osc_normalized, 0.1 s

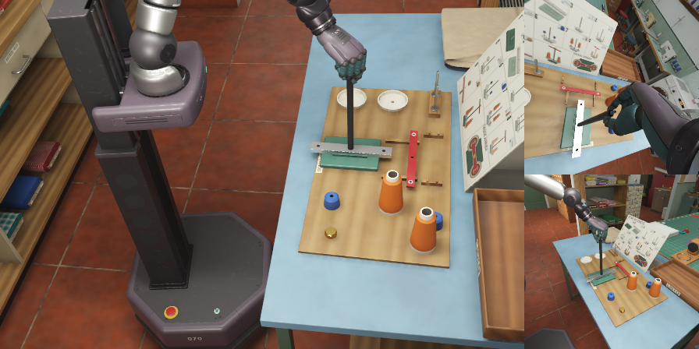R 530 -96 270, 0 2 -100, 80 -59 -1, 2, tips 16 34 124, 16 59 125, 7 44 63, -10 42 57, -22 42 51. Base. Camera 465 -1248 1186, -10 68 -73, 99 3 -11

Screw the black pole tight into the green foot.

[0.000, 0.000, 0.000, -0.012, 0.004, -0.279, 1.00, 0.000, 0.000, 0.000, 0.000, 0.000, 0.000, 0.000, 0.000, 0.000, 0.000, 0.000, 0.000, 0.000, 0.000, 0.000, 0.000, 0.000, 0.000]
